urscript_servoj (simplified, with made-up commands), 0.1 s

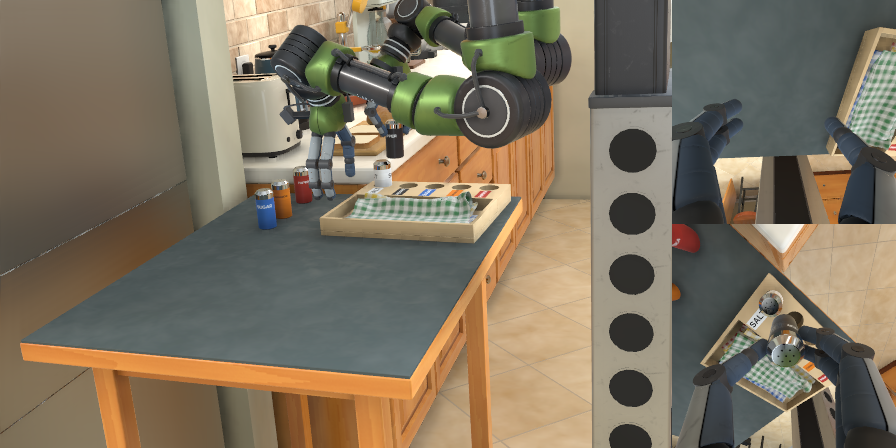R joints 37 -8 117 40 -99 108, 389 -363 164, 1 0 -100, -71 -71 -1, 30, tips 0 -24 145, 12 24 147, -12 23 147. L joints -16 -12 120 43 -93 111, 360 49 162, 0 -8 -100, -6 -99 8, 92, tips 0 55 146, 12 -53 147, -12 -54 147. Torso joints 807. Base. Camera -188 1393 525, 37 -88 -29, -93 -36 -9
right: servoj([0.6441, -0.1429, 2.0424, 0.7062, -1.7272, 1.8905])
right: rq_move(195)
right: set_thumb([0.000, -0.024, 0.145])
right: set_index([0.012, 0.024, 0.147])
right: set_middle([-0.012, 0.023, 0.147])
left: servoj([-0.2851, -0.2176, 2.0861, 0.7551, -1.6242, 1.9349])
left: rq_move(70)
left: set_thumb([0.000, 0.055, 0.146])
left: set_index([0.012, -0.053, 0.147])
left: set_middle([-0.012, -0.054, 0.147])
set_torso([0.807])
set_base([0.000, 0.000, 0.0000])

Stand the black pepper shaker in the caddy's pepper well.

right: servoj([0.6870, -0.1913, 2.0236, 0.7041, -1.7063, 1.8159])
right: rq_move(225)
right: set_thumb([0.000, -0.011, 0.140])
right: set_index([0.012, 0.012, 0.144])
right: set_middle([-0.012, 0.013, 0.144])
left: servoj([-0.2849, -0.2163, 2.0845, 0.7550, -1.6243, 1.9347])
left: rq_move(69)
left: set_index([0.012, -0.054, 0.147])
